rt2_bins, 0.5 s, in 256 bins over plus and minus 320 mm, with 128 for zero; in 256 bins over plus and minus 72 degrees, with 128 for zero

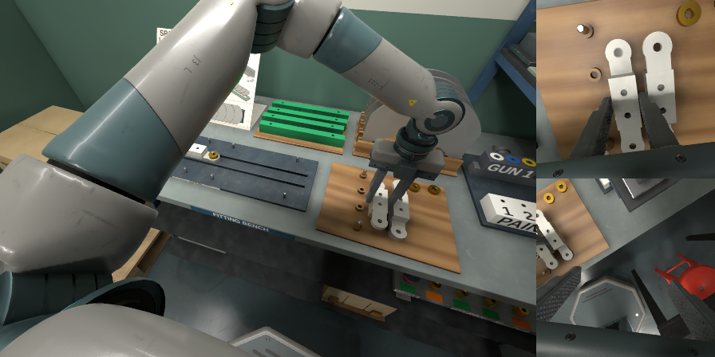R 420 -283 312, 7 -10 -99, -54 -84 4, 128. L 568 -72 44, 0 0 -100, 11 -99 0, 40. Base. Head 26 48. Camera 126 32 513, 61 29 -74, 43 -90 0

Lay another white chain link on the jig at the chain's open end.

0 128 128 128 128 128 128 0 128 128 126 128 128 128 176 128 128 128 128 128
